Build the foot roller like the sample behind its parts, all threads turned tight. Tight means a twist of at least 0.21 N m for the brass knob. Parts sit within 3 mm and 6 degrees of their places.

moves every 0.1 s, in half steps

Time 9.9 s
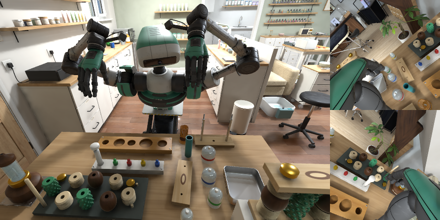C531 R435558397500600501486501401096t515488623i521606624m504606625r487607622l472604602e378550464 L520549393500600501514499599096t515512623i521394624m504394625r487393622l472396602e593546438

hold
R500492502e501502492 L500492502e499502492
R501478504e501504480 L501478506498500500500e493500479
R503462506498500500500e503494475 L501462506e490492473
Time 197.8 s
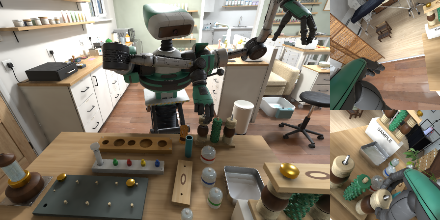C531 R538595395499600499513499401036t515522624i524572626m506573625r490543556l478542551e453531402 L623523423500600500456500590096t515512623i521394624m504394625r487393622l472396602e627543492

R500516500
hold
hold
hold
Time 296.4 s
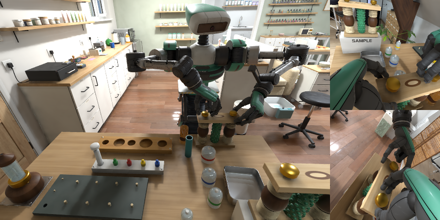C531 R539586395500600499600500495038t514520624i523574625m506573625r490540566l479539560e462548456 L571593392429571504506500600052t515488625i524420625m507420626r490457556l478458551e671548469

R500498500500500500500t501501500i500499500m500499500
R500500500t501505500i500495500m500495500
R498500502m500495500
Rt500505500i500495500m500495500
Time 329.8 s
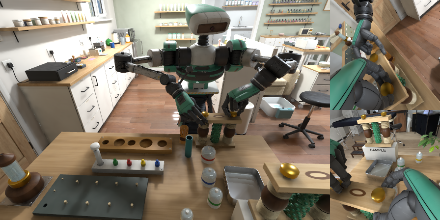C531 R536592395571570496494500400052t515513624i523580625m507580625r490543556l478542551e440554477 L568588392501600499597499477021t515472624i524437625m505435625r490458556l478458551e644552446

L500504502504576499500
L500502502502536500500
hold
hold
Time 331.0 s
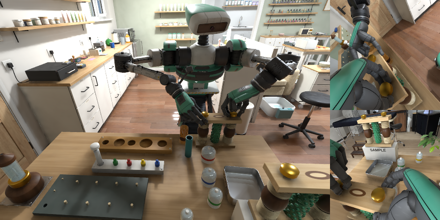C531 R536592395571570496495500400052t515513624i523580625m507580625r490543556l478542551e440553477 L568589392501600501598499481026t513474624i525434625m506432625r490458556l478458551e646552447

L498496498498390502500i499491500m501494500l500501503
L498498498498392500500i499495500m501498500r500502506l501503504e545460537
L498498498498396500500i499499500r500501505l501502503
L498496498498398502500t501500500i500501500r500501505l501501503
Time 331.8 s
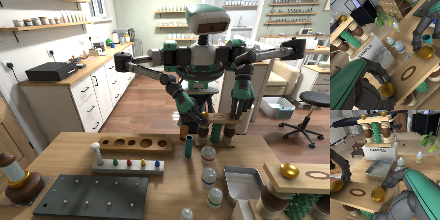C531 R536592395571570496494500400052t515513624i523580625m507580625r490543556l478542551e440553477 L568588392498600500517500598038t515480624i524426625m506427625r490460566l479462558e651537452

L500498500500388500500l500499501
L500498500500388500500e407478464
L498498500502390500500
L498500502502390498500e396486473
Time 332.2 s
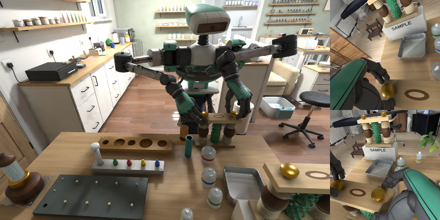C531 R536592395571570496494500400052t515513624i523580625m507580625r490543556l478542551e440553477 L568588391498600498443500582038t515480624i524426625m506427625r490460566l478461559e634533446

L499502504504390498500e389472486
L501498504502390498500e396476493
L499496504502420500500
L498498502502462500500
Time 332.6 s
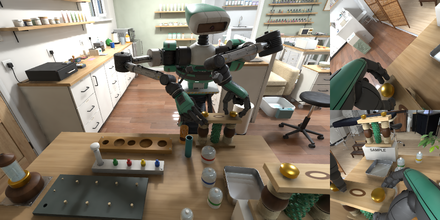C531 R536592395571570496495500400052t515513624i523580625m507580625r490543556l478542551e440553477 L568587391500600498403500526038t515480624i524426625m506427625r490460566l478461559e615529444

hold
hold
Li500501500
Lt500496500i500505500m500504500
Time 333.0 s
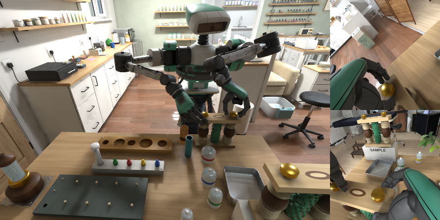C531 R536592395571570496494500400052t515513624i523580625m507580625r490543556l478542551e440553477 L568588391500600499402500522038t515480624i524427625m506427625r490460566l478461559e614530443

L500498502
Lt500496500i500505500m500504500
Lt500497500i500505500m500504500
Lt500497500i500505500m500504500
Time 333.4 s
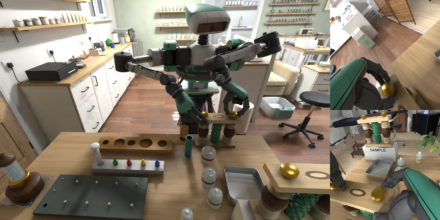C531 R536592395571570496494500400052t515513624i523580625m507580625r490543556l478542551e440553477 L568588392500600499402500522029t515476624i524432625m506431625r490460566l478461559e614530443

Lt500497500i500505500m500504500
L500500500t500501500i499500500m500504500
Lt500498500i499502499m500501500
L500502500t501489497i499507498m500504498r500500498l501500499
Lt501482495i499510497m499506497r500500497l501500497
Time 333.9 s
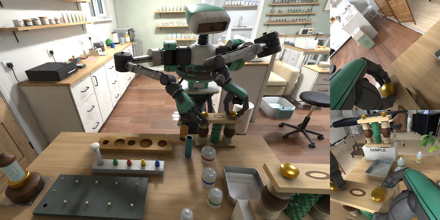C531 R536592395571570496494500400052t515513624i523580625m507580625r490543556l478542551e440553477 L568588392500600499402500522025t515474624i523435625m506435625r490460566l479461559e614530443

L500502500500530500500
L500502498500572500500m500507498r500500497l501500497
L500500498500602500500t501484496i499509498r500500497
L500500500500610500500t501483496i499510498m500507498l500500498
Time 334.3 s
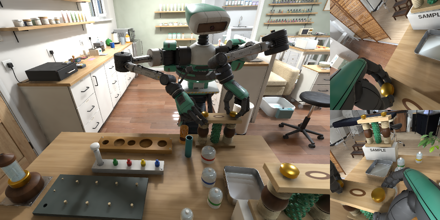C531 R536592395571570496494500400052t515513624i523580625m507580625r490543556l478542551e440553477 L568588392500600500426500567022t515473624i524436625m506436625r490460561l479461555e623528445

L500500500500610502500t502480494i499511497m500508497r500500497l500500498
L500500498500608502500t502477493m500509497l500500498
L500502500500608500500i498512496m500509496r500499497l500499498
L500502500500610500500i497511496
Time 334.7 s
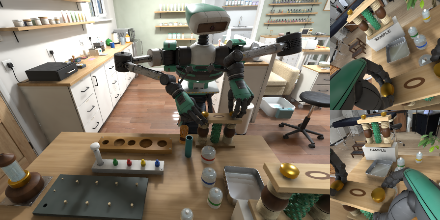C531 R536592395571570496494500400052t515513624i523580625m507580625r490543556l478542551e440553477 L568588392499600500494500600021t515473624i525437625m506436624r490460558l479460553e643531450

L500502500502610500500r500499498l500499499
L500502500502610500500r500499498l500499499
L500502502502610500500
L502502502502610500500
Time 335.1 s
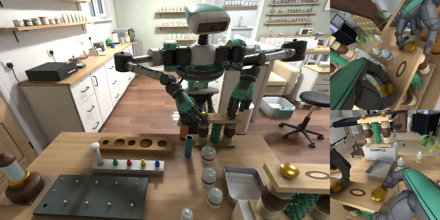C531 R536592395571570496494500400052t515513624i523580625m507580625r490543556l478542551e440553477 L568588392500600501558499581021t515473624i524436625m506436624r490459557l478459551e655540455

L502502502502610502500r499498499l500499499
L502502502502610502500
L502504502502612502500
L500504502502612500500
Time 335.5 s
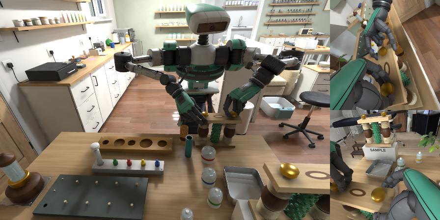C531 R536592395571570496494500400052t515513624i523580625m507580625r490543556l478542551e440553477 L568588392500600500598500518021t515472624i524436625m506436624r490457556l478458551e652549451

L501504504504612499500
L502504504504610499500
L501502504504580499500
L501502504504540499500
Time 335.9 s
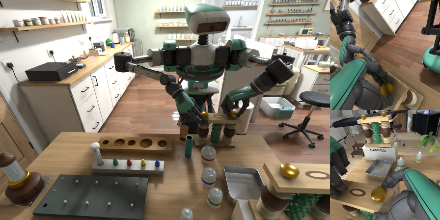C531 R536592395571570496495500400052t515513624i523580625m507580625r490543556l478542551e440553477 L568588392500600500585500448021t515472624i524436625m506436624r490457556l478458551e636553442

hold
hold
Lt502480494i499511497m500509497
L500502502499500496500t501491498i499505499m500504499
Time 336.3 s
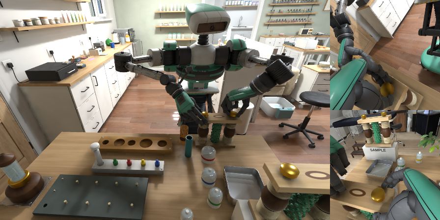C531 R536592395571570496495500400052t515513624i523580625m507580625r490543556l478542551e440553477 L568588392500600500584500446021t515472624i524436625m506436624r490457556l478458551e634553442

Lt500501500i499500500m500499500
L501502504502492498500t500501500i499499500
L500502502502456500500t500501500i500498500m500498500e546498516
L500502500502416500500t500501500i500498500m500498500
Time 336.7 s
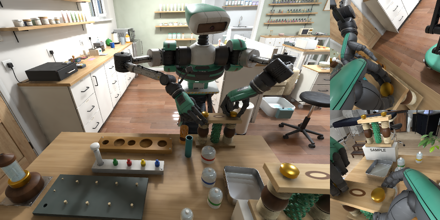C531 R536592395571570496495500400052t515513624i523580625m507580625r490543556l478542551e440553477 L568589392501600500593499463026t514474624i524434625m506433625r490457556l478458551e637552443

L500500502502394500500t500503500i500496500m500496500
L498496502500390500500t500505500i500493500m500494500r500502504l500502504e581478548
L498496500500390500500r500501504l500501503
Ri500486498m499485497 L498496500500392502500m500497501r500502507l501502506
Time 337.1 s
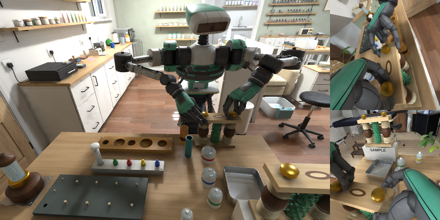C531 R536592395571570496495500400052t515513624i523580625m507580625r490543556l478542551e440553477 L568588392501600501593499538037t514479624i524427625m506427625r490458559l478459554e653549451

L498500500500396502500t501501500r500500504l501500503
L498498498498398502500r500500503l500500503e506454513
L498498498498396500500r500500502l500500502
L498496498500392500500r500500502
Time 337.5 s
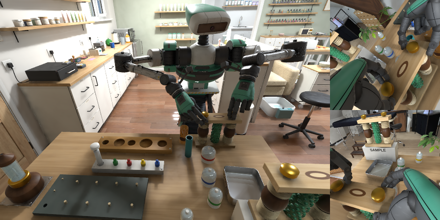C531 R536592395571570496494500400052t515513624i524580625m507580625r490543556l478542551e440553477 L568589392500600501545499589038t515479624i524427625m506427625r490459564l478460558e655540454

L500496498500390500500r500500502
L500498498500388500500l501500501e429462469
L500498498500388500500r500501501
L500498500500388500500
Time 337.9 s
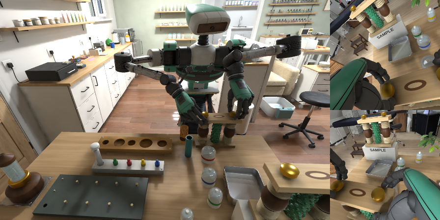C531 R536592395571570496494500400052t515513624i524580625m507580625r490543556l478542551e440553477 L568588391498600500469499595038t515479624i524427625m506427625r490459565l479460559e643534449

L500500502500388500500r500501501l500501501e403490466
L498500502502388498500e396482475
L499500504504390498500e390466488
L499498504502392498500
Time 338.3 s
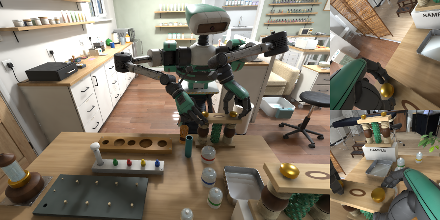C531 R536592395571570496494500400052t515513624i524580625m507580625r490543556l478542551e440553477 L568588391499600499411499546038t515479624i524427625m506427625r490460566l478461560e623530444

L501498504502420498500e433500495
L500500502502462500500
hold
hold
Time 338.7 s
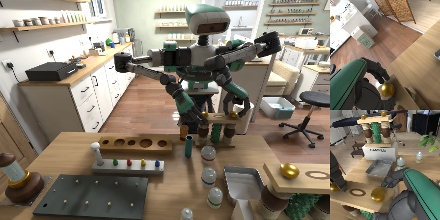C531 R536592395571570496494500400052t515513624i524580625m507580625r490543556l478542551e440554477 L569588392499600499402499521038t515479624i524427625m506427625r490460566l478461560e614530443

Lt500499500i500501500m500502500
Lt500496500i500505500m500505500
L498498500m500505500
Lt500496500i500505500m500505500
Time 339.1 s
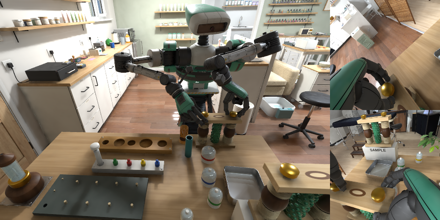C531 R536592395571570496494500400052t515513624i524580625m507580625r490543556l478542551e440554477 L568588392499600499402499522030t515476624i524431625m506432626r490460566l478461560e614530443

Lt500496500i500505500m500505500
L500500500i500505500m500505500
Lt500501500i500505500m500501500
L500502500t500495499i500503499m500503498
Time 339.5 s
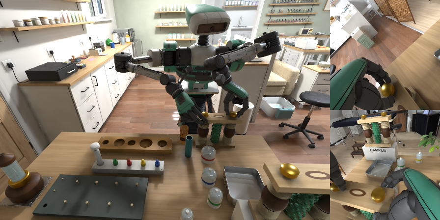C531 R536592395571570496494500400052t515513624i524580625m507580625r490543556l478542551e440554477 L568588391499600499402499522025t515475624i524435626m506434626r490460566l478461560e614530443

Lt501485496i499506498m500507497r500500497l501499498
Lt502479494i499508497m500510496
L500502502t501484496i499507498m500508497r500500497l501500497
L500502500500530500500t501484496m500509497r500500497l501500498
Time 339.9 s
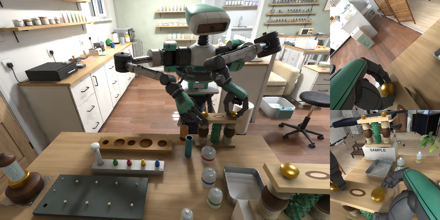C531 R536592395571570496494500400052t515513624i524580625m507580625r490543556l478542551e440554477 L568588392499600499403499523022t516472624i524436625m507436625r490460563l479461557e614530443

L500502498500572500500r500500497l500500498
L500500500500602500500t501483495i498508498m499509497r500500497l500500498
L500500500500610500500t501480494i498509497m499510496r500500497l500500498
L500500498500610498500t502477493i498510497m499511496l500499498
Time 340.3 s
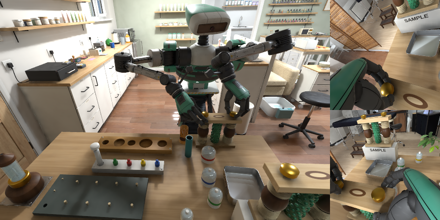C531 R536592395571570496494500400052t515513624i524580625m507580625r490543556l478542551e440554477 L568588392499600501440499580021t516472624i523437625m506436625r490460560l479460554e628528446

L500500498498610500500r500499497l500499498
L500500500498610500500l500499498
L502502500500610500500t501477492l500499498
L502502500500610500500
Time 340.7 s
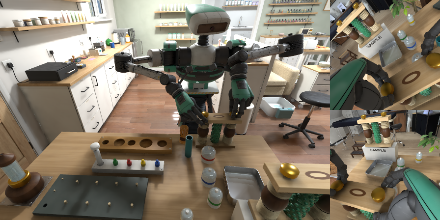C531 R536592395571570496494500400052t515513624i524580625m507580625r490543556l478542551e440554477 L568588392500600501514499599021t516472624i523436625m506436625r490459557l478459552e647533451

L500502500502610500500r500499499l500499499
L500502500502610500500
L502502500502610502500
L502502500500610502500r500498499
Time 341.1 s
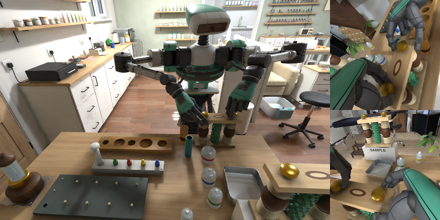C531 R536592395571570496494500400052t515513624i524580625m507580625r490543556l478542551e440554477 L568588392501600501579499562021t516472624i523436625m505436625r490458556l478458551e656542454

L502502502502610502500
L500502502502612502500
L500502502502612502500
L500502502502612502500
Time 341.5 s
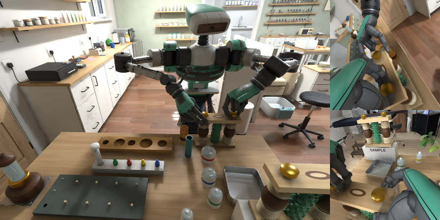C531 R536592395571570496494500400052t515513624i524580625m507580625r490543556l478542551e440554477 L568588392500600500599500489021t516471624i523436625m505436625r490457556l478458551e649551448

L500502502502610500500
L501502504502580500500t500478493
L501502504502538500500
hold
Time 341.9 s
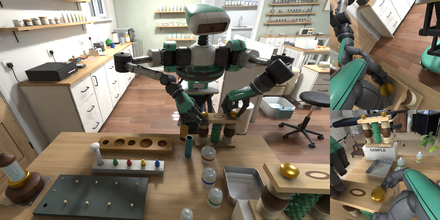C531 R536592395571570496495500400052t515513624i524580625m507580625r490543556l478542551e440554477 L568588392500600500585500447021t515472624i523437625m505436625r490457556l478458551e635553442

L500502502500502498500
hold
Rt502530493i498485498 Lt501480493i499509497m500510496e500492502
Lt500491498i500504499m500505499
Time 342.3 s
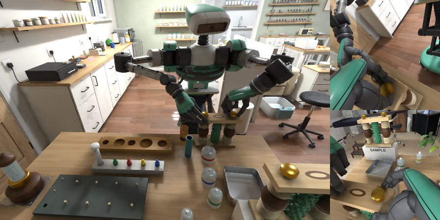C531 R536592395571570496494500400052t515513624i524580625m507580625r490543556l478542551e440554477 L568588392500600500584500446021t515472624i523437625m505436625r490457556l478458551e634552442

L500500502t500501500i500499500m500499500
hold
L500502502500498500500t500501500i500498500m500498500
L500502500500468500500t500501500i500498500m500498500
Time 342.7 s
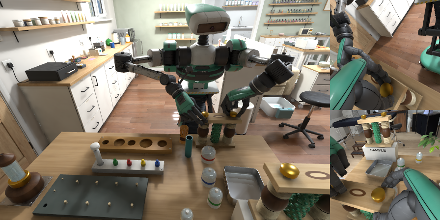C531 R536592395571570496495500400052t515513624i523580625m507580625r490543556l478542551e440553477 L568589392500600500585500448025t515475624i523435625m505434625r490457556l478458551e634552442

L500500500500428498500t500503500i500496500m500496500
L500496500500400498500t500506500i500493500m500493500r500502504l501502502e588490541
L500496500498390500500t500505500m501494500l500501503
L498496498498390502500i500496500r500502507l501502505
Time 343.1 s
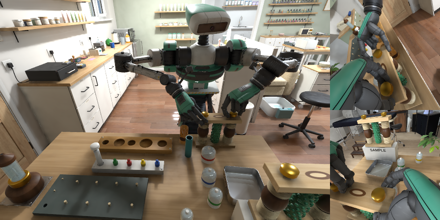C531 R536592395571570496494500400052t515513624i523580625m507580625r490543556l478542551e440553477 L568589392502600501599498514037t515480624i523428625m506427625r490459559l478459553e649551449

L498498498498392502500l500501503e549462538
L498498498498394500500
L500498500498398500500r500500502l500500502
L500496498498398502500r500500502
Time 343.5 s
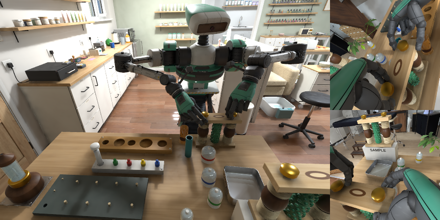C531 R536592395571570496495500400052t515513624i523580625m507580625r490543556l478542551e440553477 L568589392501600501565499576039t515480624i523427625m506426625r490460564l478460557e656543454

L500498498500394502500
L498498498500390502500t500499500r500500502l500500502e449456478
L498498498498388500500
L500496500498388500500
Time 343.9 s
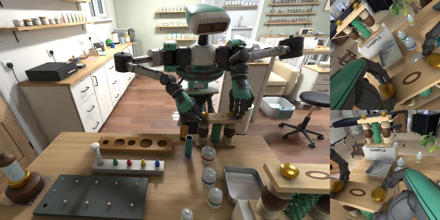C531 R536592395571570496495500400052t515513624i523580625m507580625r490543556l478542551e440553477 L568588392499600500494500600038t515480624i523427625m506426625r490460566l478461559e648535451

L500498500500388500500e409478463
L500498500502390500500
L500500502502390498500e401492470
L499502504504390498500e395476483
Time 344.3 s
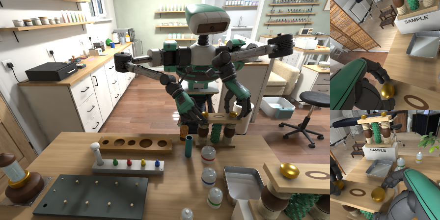C531 R536592395571570496495500400052t515513624i523580625m507580625r490543556l478542551e440553477 L568588391498600499433499574038t515479624i523427625m506426625r490460566l478460559e630532445

L499500504504388499500e390474490
L499496504502408500500
L499500504502450498500
hold
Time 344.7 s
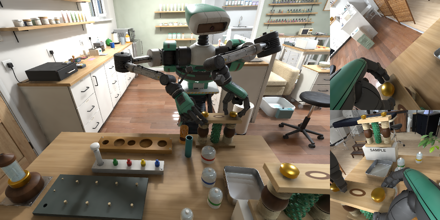C531 R536592395571570496495500400052t515513624i523580625m507580625r490543556l478542551e440553477 L568588392500600500402500522038t515479624i523427625m506426625r490460566l478460559e614530443

hold
hold
Lt500495500i500504500m500505500
L500498498
Li500504500m500505500
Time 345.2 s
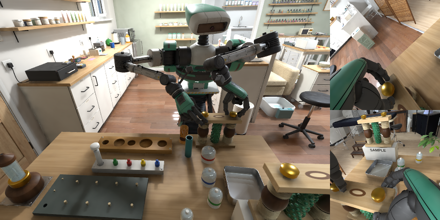C531 R536592395571570496495500400052t515513624i523580625m507580625r490543556l478542551e440553477 L568588392500600500402500522031t515476624i523430625m506430625r490460566l478460559e614530443

Lt500496500i500504500m500505500
Li500504500m500505500
Lt500501500i500504500m500505500
Li500504500m500500499
L500502500t501491498i500502499m500504498r500500499l501500500
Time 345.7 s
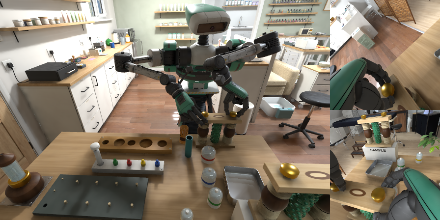C531 R536592395571570496495500400052t515513624i523580625m507580625r490543556l478542551e440553477 L568588391500600500402500522026t515476624i523435625m506434626r490460566l478460559e614530443

Lt502481495i499505498m500508496r500500497l501500498
Lt502481495i499507498m499510497
L500502500498518500500t501484496m499509497r500500497l501500497
L500502500498560502500r500500497
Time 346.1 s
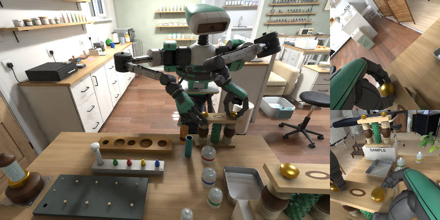C531 R536592395571570496495500400052t515513624i523580625m507580625r490543556l478542551e440553477 L568588391500600500403500526022t515473624i523436625m506435625r491460563l479460557e614530443

L500500500500594502500l500500498
L500500500500608500500t501482495i499507498m500509497r499500497l500500498
L500500498500608500500t501480493i499508497m500510496l500500498
L500500498500610500500t501477493i499509497m500511496r500500497l500499498
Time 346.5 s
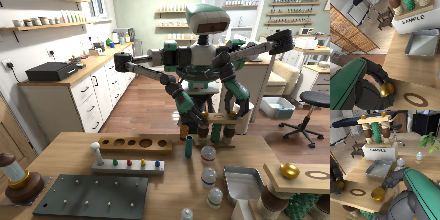C531 R536592395571570496494500400052t515513624i523580625m507580625r490543556l478542551e440553477 L568588392500600501444499583022t516472624i523437625m505436625r490460560l479460554e631528447

L500500500500610500500r500499497l500499498
L500502500500610500500l500499498
L500502500500608500500t500478492l500499498
L500502500502610500500
